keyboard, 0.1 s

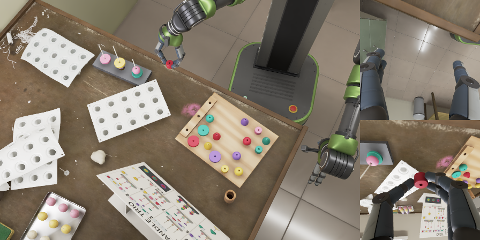R -106 1180 718, -11 93 -35, 94 -1 -33, 20, tips 0 -18 145, 12 18 146, -12 19 146. L 414 1263 344, 0 100 0, 28 0 96, 126, tips 0 75 145, 12 -74 147, -12 -74 147. Camera 1357, -5 92 38, 100 6 0

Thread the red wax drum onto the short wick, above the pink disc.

R> a20 r3 w11 e3 x15
